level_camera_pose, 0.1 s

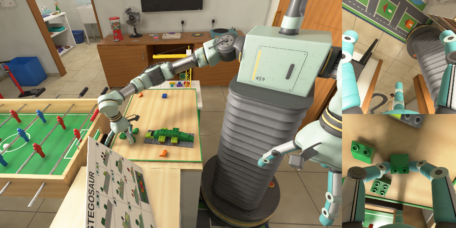R -252 681 659, 19 98 4, -32 10 -94, 92, tips 0 -23 146, 22 14 147, -98 57 126. L 270 368 221, 0 100 0, -84 0 54, 142, tips 0 82 147, 71 -41 147, -71 -41 147. Base. Camera 708, -3 62 78, 100 5 0
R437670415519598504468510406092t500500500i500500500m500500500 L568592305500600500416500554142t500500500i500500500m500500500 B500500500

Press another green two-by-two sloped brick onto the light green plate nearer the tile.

R437670415519598504468510406077t500505499i494492497
